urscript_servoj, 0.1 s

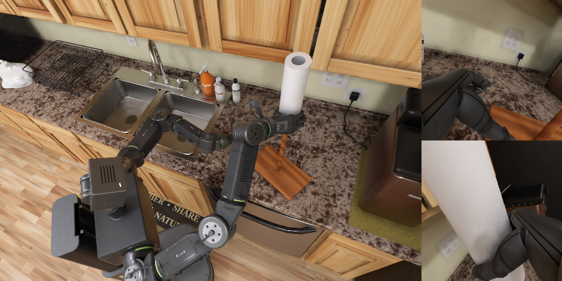R joints 114 4 -70 49 -128 64 -73, 709 37 413, 57 67 -47, 79 -61 7, 60, tips 13 2 104, 18 75 105, 4 74 105, -10 75 102, -23 70 92. L joints 78 52 -76 117 21 -69 141, 621 155 121, 66 -56 -49, -67 -74 -5, 81, tips 13 11 103, 18 -88 105, 3 -90 105, -11 -91 102, -23 -88 86. Torso joints 649. Camera 356 -423 1076, 9 57 -82, 93 -34 -13
servoj([1.9832, 0.0650, -1.2236, 0.8612, -2.2337, 1.1184, -1.2665]) # right
rq_move(65) # right
set_thumb([0.013, 0.002, 0.104]) # right
set_index([0.018, 0.075, 0.105]) # right
set_middle([0.004, 0.074, 0.105]) # right
set_ring([-0.010, 0.075, 0.102]) # right
set_little([-0.023, 0.070, 0.092]) # right
servoj([1.3580, 0.9025, -1.3213, 2.0398, 0.3734, -1.1977, 2.4664]) # left
rq_move(0) # left
set_thumb([0.013, 0.011, 0.103]) # left
set_index([0.018, -0.088, 0.105]) # left
set_middle([0.003, -0.090, 0.105]) # left
set_ring([-0.011, -0.091, 0.102]) # left
set_little([-0.023, -0.088, 0.086]) # left
set_torso([0.649])

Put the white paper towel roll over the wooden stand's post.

servoj([1.9606, 0.0892, -1.2311, 0.9145, -2.2517, 1.1151, -1.2258]) # right
rq_move(78) # right
set_thumb([0.012, 0.005, 0.104]) # right
set_index([0.018, 0.074, 0.105]) # right
set_middle([0.004, 0.073, 0.105]) # right
set_ring([-0.010, 0.074, 0.102]) # right
set_thumb([0.013, 0.010, 0.103]) # left
set_index([0.017, -0.089, 0.104]) # left
